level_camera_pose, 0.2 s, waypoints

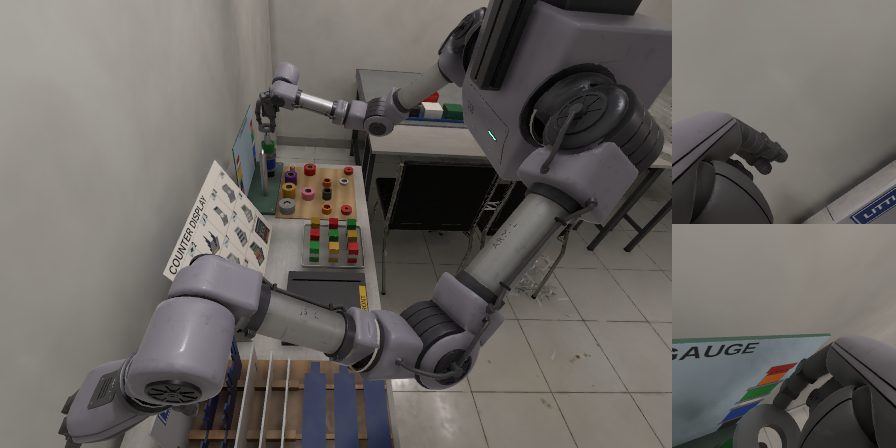R -213 581 1145, -3 100 -2, -64 0 76, 35, tips 14 11 124, 23 78 126, 5 45 65, -12 41 58, -27 39 52. L -218 486 158, 0 100 2, 100 0 2, 96, tips 15 12 123, 26 -105 124, 5 -106 125, -16 -106 122, -40 -102 103. Base. Camera 1633, 5 68 74, 100 -7 0
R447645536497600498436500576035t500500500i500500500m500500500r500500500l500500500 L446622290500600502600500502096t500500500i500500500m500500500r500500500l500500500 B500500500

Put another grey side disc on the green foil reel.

R447650536497600498436500576020t501508499i499493499
